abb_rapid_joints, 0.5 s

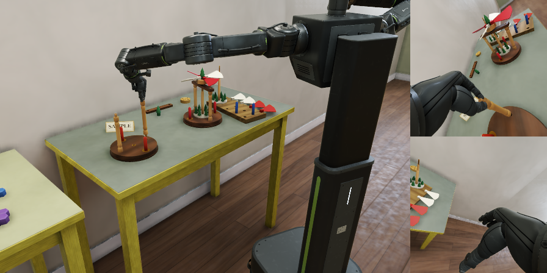R joints 164 75 -135 144 87 -81 71, 371 -251 1261, 0 0 -100, 99 -10 0, 81, tips 13 -10 103, 18 89 104, 3 90 105, -11 90 102, -24 88 86. L joints 103 92 -119 55 136 -67 -80, 373 653 1063, -1 -2 -100, -86 51 0, 1, tips 12 -29 105, 13 -47 106, 5 -37 56, -8 -35 51, -18 -34 46. Torso joints 852. Base. Camera -931 929 1521, 83 -35 -44, -39 -92 0
T_ROB_R: MoveAbsJ [163.6,75.1,-134.6,143.9,86.7,-80.9,70.5], vmax, fine, tool0;
T_ROB_R: g_MoveTo 80.6;
T_ROB_R: Set_thumb [12.5,-10.4,103.3];
T_ROB_R: Set_index [17.7,89.0,104.3];
T_ROB_R: Set_middle [3.3,89.6,105.3];
T_ROB_R: Set_ring [-10.5,89.9,102.2];
T_ROB_R: Set_little [-23.7,87.8,85.8];
T_ROB_L: MoveAbsJ [103.2,92.0,-118.9,55.3,136.4,-67.2,-79.9], vmax, fine, tool0;
T_ROB_L: g_MoveTo 0.7;
T_ROB_L: Set_thumb [12.4,-28.6,104.7];
T_ROB_L: Set_index [13.5,-46.6,105.5];
T_ROB_L: Set_middle [5.3,-37.0,56.2];
T_ROB_L: Set_ring [-7.9,-34.6,51.1];
T_ROB_L: Set_little [-17.6,-33.8,46.1];
Set_torso [852.2];
Set_base [0.0,0.0,0.0];

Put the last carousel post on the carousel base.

T_ROB_R: MoveAbsJ [163.6,75.0,-134.6,143.9,86.7,-80.8,70.5], vmax, fine, tool0;
T_ROB_L: MoveAbsJ [103.0,91.8,-119.1,55.0,136.6,-66.9,-80.1], vmax, fine, tool0;
T_ROB_L: g_MoveTo 0.0;
T_ROB_L: Set_thumb [13.5,-34.8,102.3];
T_ROB_L: Set_index [14.5,-41.6,103.5];
T_ROB_L: Set_middle [5.3,-37.0,56.0];
T_ROB_L: Set_ring [-8.9,-34.6,50.1];
T_ROB_L: Set_little [-17.3,-33.8,46.0];
